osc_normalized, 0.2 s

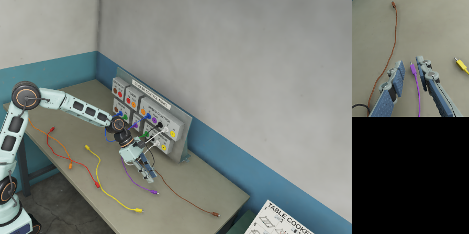R 547 -294 102, 27 -66 -71, -92 -39 1, 26. Base. Camera -176 -845 1072, 68 47 -57, 66 -72 20

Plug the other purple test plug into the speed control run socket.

[0.011, -0.020, -0.069, -0.001, -0.014, 0.028, 0.62, 0.000, 0.000, 0.000]
